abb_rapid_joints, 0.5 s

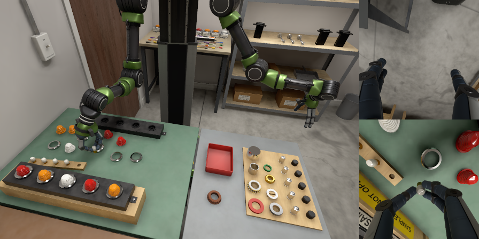R joints 14 11 98 -17 -72 -154, 568 -372 79, 1 0 -100, -76 64 -1, 9, tips 0 -13 145, 12 14 146, -12 13 146. L joints 61 32 62 -37 -112 -70, 293 725 58, 0 0 -100, -100 0 0, 126, tips 0 75 145, 12 -74 147, -12 -74 147. Torso joints 667. Camera 1165 -7 761, -76 2 -65, 1 100 3
T_ROB_R: MoveAbsJ [13.9,10.7,98.2,-17.4,-72.1,-153.8], vmax, fine, tool0;
T_ROB_R: g_MoveTo 9.2;
T_ROB_R: Set_thumb [0.0,-12.8,144.8];
T_ROB_R: Set_index [11.5,13.7,146.5];
T_ROB_R: Set_middle [-11.5,13.2,146.2];
T_ROB_L: MoveAbsJ [60.7,32.5,62.1,-37.2,-112.0,-69.7], vmax, fine, tool0;
T_ROB_L: g_MoveTo 126.1;
T_ROB_L: Set_thumb [0.0,75.2,145.4];
T_ROB_L: Set_index [11.5,-74.1,146.5];
T_ROB_L: Set_middle [-11.5,-74.1,146.5];
Set_torso [667.2];

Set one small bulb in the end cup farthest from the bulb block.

T_ROB_R: MoveAbsJ [-0.7,-3.7,116.6,-23.9,-80.6,-144.5], vmax, fine, tool0;
T_ROB_R: g_MoveTo 0.0;
T_ROB_R: Set_thumb [0.0,-5.4,142.0];
T_ROB_R: Set_index [11.5,6.8,143.5];
T_ROB_R: Set_middle [-11.5,6.6,143.6];
T_ROB_L: MoveAbsJ [60.7,32.5,62.0,-37.2,-112.0,-69.6], vmax, fine, tool0;
